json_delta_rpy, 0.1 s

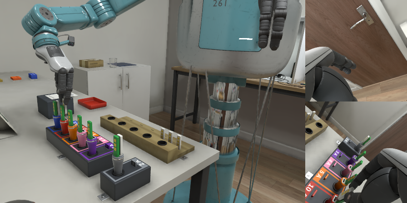R 494 -367 141, 0 1 -100, 46 89 1, 1, tips 15 35 124, 16 58 126, 7 44 63. L 464 92 310, 0 0 -100, -100 0 0, 96, tips 15 12 123, 21 -106 124, 4 -106 125. Base. Camera 947 70 313, -89 -36 -28, -39 92 4

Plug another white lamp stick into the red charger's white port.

{"right": {"position": {"x": -0.1, "y": 0.2, "z": -0.5}, "grip": 0.00}}
